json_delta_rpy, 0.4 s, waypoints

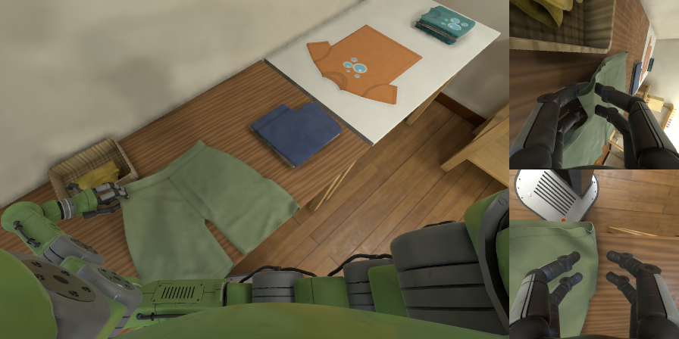R 95 281 53, -8 10 -99, -65 75 13, 38, tips 19 -28 146, 18 26 147, -18 26 146, -18 -27 146. L 454 411 71, 46 -66 -60, 33 -50 80, 0, tips 18 4 144, 18 -12 144, -18 -8 141, -18 7 140. Base. Head -5 62. Camera 96 -2 856, 47 -4 -88, -9 -100 0

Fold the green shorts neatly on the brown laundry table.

{"right": {"position": {"x": -2.7, "y": 8.3, "z": -22.1}, "rotation": {"roll": -4.0, "pitch": -3.2, "yaw": 1.1}, "grip": 0.28, "thumb": {"thumb_x": 0.0, "thumb_y": 1.8, "thumb_z": 0.7}, "index": {"index_x": 0.0, "index_y": -0.4, "index_z": 0.4}, "middle": {"middle_x": 0.0, "middle_y": -0.4, "middle_z": 0.4}, "ring": {"ring_x": 0.0, "ring_y": 0.4, "ring_z": 0.4}}, "left": {"position": {"x": -0.2, "y": -0.3, "z": 0.3}, "thumb": {"thumb_x": 0.5, "thumb_y": -12.9, "thumb_z": -7.5}, "index": {"index_x": 0.0, "index_y": 14.5, "index_z": -6.7}, "middle": {"middle_x": 0.0, "middle_y": 12.9, "middle_z": -6.2}, "ring": {"ring_x": 0.0, "ring_y": -12.0, "ring_z": -6.1}}, "base": {"forward": -0.1, "left": 0.1, "turn_left": 0.0}}
